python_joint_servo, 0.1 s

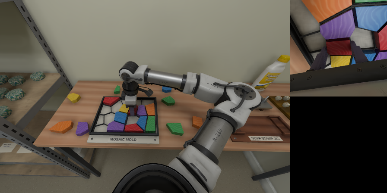R joints 41 99 -84 124 -79 89 -18, 608 150 32, -1 2 -100, -98 -20 0, 56. Torso joints 612. Base. Camera 250 15 502, 69 13 -71, 19 -98 0
arm.servo_j([0.719, 1.730, -1.466, 2.157, -1.372, 1.552, -0.323])
arm.gripper.move(0.056)
torso.move(0.612)
base.move(0.000, 0.000, 0.000)

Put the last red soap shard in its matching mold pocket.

arm.servo_j([0.718, 1.729, -1.468, 2.157, -1.374, 1.551, -0.322])
arm.gripper.move(0.066)
